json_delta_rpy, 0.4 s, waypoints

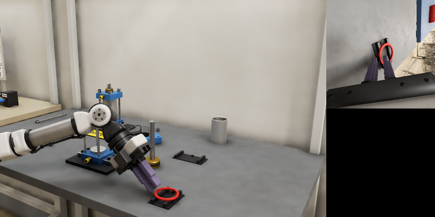R 680 36 30, 36 -62 -70, 34 -61 72, 14. Base. Camera 330 -659 430, 46 85 -25, 88 -48 0

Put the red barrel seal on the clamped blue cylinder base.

{"arm": {"position": {"x": 4.7, "y": -8.5, "z": -9.3}}}
